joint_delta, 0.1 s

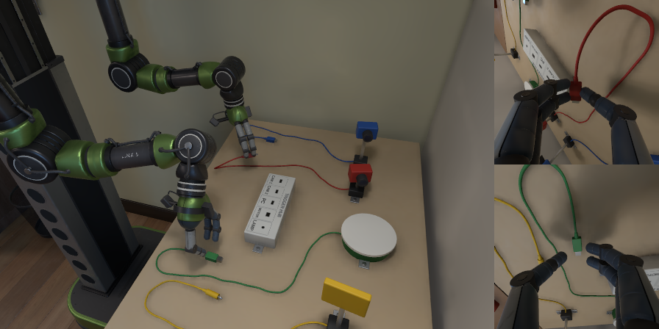R joints -16 3 96 -41 -103 -77, 495 -182 61, 12 0 -99, 5 100 0, 28, tips 0 -23 146, 12 22 146, -12 22 146. L joints -2 -6 108 -2 -99 -52, 489 143 82, 43 -49 -76, -42 64 -64, 12, tips 0 13 144, 12 -17 146, -12 -15 146. Torso joints 717. Base. Camera 778 -610 705, -28 72 -64, 94 32 -5

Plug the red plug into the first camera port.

R500500500500500500501t500500500i500500500m500500500 L543467521604519553488t500485494i500512496m500517493 B500500500
